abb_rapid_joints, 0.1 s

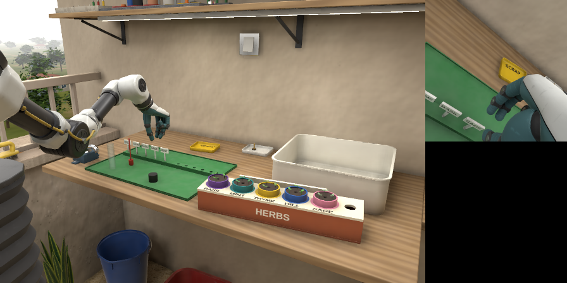R joints 47 -10 62 -19 -75 19, 672 -173 111, -1 0 -100, 97 -26 -1, 19, tips 15 30 125, 24 64 125, 6 64 125, -10 40 66, -21 39 60. Torso joints 402. Base. Camera -394 -735 479, 90 29 -31, 30 -95 -1
MoveAbsJ [47.5,-9.6,62.3,-19.2,-74.7,19.2], vmax, fine, tool0;
g_MoveTo 19.1;
Set_thumb [15.1,29.7,124.6];
Set_index [23.7,64.2,125.5];
Set_middle [6.3,63.6,125.3];
Set_ring [-10.0,40.2,66.1];
Set_little [-21.3,39.3,59.6];
Set_torso [401.9];
Set_base [0.0,0.0,0.0];

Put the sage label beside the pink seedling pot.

MoveAbsJ [47.1,-10.0,59.2,-19.4,-70.6,19.7], vmax, fine, tool0;
g_MoveTo 18.8;
Set_thumb [14.9,29.9,124.6];
Set_index [23.8,63.9,124.7];
Set_middle [6.2,63.5,125.3];
Set_ring [-9.8,40.3,66.7];
Set_little [-20.6,39.3,59.2];
Set_base [-0.2,0.0,0.0];
